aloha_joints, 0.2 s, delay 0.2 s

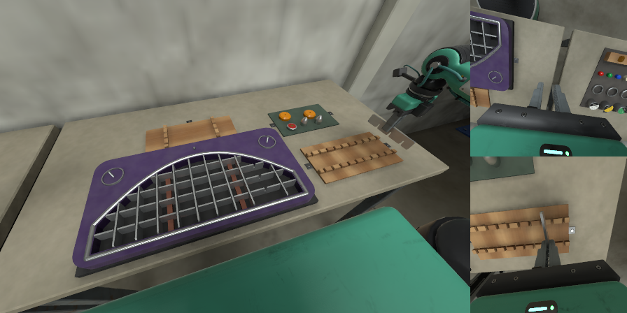R joints 89 98 -82 101 -88 96 -2, 407 -651 957, 2 0 -100, 8 -100 0, 3. L joints 145 83 -117 113 -73 113 32, 413 482 1108, 0 0 -100, -1 100 0, 22. Torso joints 557. Base. Head -17 50. Camera 126 -23 1343, 61 -19 -77, -29 -96 0
[2.535, 1.454, -2.037, 1.977, -1.272, 1.974, 0.564, 0.20, 1.554, 1.714, -1.427, 1.759, -1.543, 1.671, -0.029, 0.03, 0.557, 0.000, 0.000, 0.000, -0.296, 0.874]

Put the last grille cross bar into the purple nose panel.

[2.535, 1.454, -2.037, 1.976, -1.271, 1.974, 0.564, 0.20, 1.546, 1.714, -1.401, 1.880, -1.519, 1.686, -0.206, 0.00, 0.557, 0.000, 0.000, 0.000, -0.296, 0.874]
